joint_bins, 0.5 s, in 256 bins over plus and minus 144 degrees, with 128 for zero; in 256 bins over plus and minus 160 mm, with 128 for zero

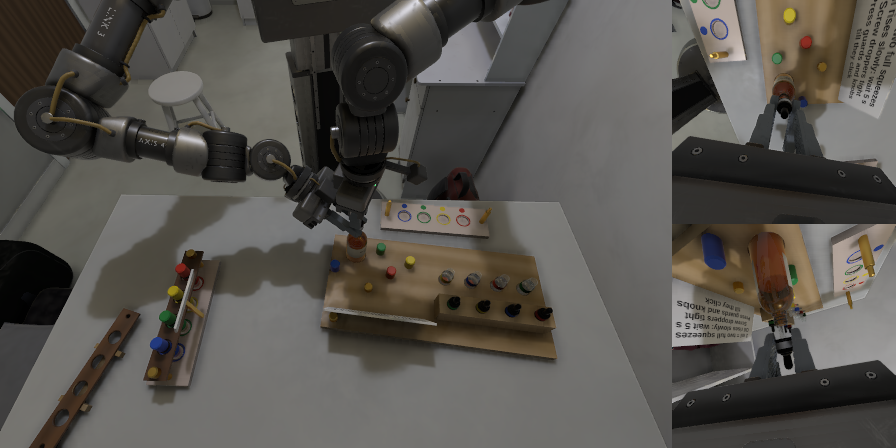R joints 54 44 -96 119 -1 -33 63, 481 -73 137, 52 67 -53, -79 61 0, 20. L joints 98 -14 -116 79 -64 12 57, 481 -72 172, 0 0 -100, 79 -61 0, 26. Torso joints 788. Base. Camera 799 -193 666, -53 13 -84, 25 97 -1

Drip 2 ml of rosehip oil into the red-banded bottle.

129 128 129 130 126 127 130 0 130 129 130 129 127 129 129 60 128 128 128 128
